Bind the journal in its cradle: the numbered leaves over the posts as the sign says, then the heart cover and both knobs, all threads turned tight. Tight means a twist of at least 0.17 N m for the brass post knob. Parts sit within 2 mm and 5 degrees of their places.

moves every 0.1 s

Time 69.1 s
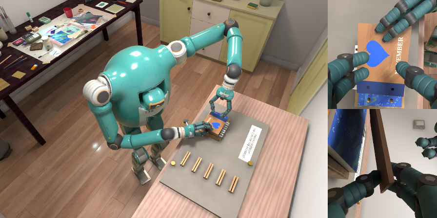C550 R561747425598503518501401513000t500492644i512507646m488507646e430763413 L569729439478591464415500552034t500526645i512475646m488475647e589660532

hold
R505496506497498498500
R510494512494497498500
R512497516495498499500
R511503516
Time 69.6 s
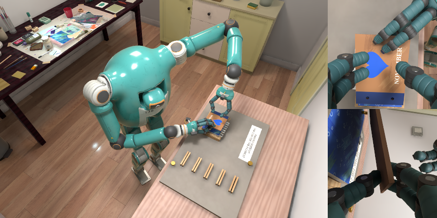C550 R565746431598503521498402519000t500492644i512507646m488507646e434762413 L569729439478591464415500552034t500526645i512475646m488475647e589660532

R506506510
R501507504
R500506500
R500505499
hold
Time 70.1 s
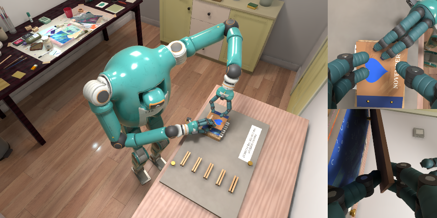C550 R566749432598502521498402519000t500492644i512507646m488507646e435762415 L569729439478591464415500552034t500526645i512475646m488475647e589660532

R500501500
hold
hold
R501500501500499503500t500514493i500487494m500487494 L505502496503492503500t500504501i500496501m500496500
R501500501499499508500t500499500i500499500m500499500 L512504491507481505500
R501498500498500512500t500499500i500501500m500501500 L520507485511470508500i500496500
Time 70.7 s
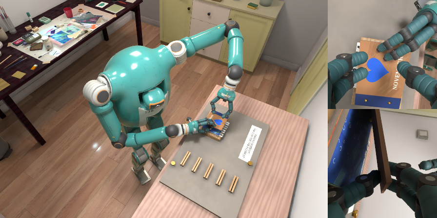C550 R566749433597508522504402520000t500491644i512507646m488507646e436762416 L572729437479592466408494540039t500529646i512473647m488473647e590661529

R501498500497500514500t500498500i500503500m500503500 L525508482513462510500
R502498499497500514500t500498499i500504499m500504499 L528509480514458510500e508502470
R502499499497500513500t500496500i500506500m500506500e517496507 L528510480514456508500
R499500497498500511500t500494500 L527511480513455507500
R496501494498501508500t500494501 L527513480513454507500
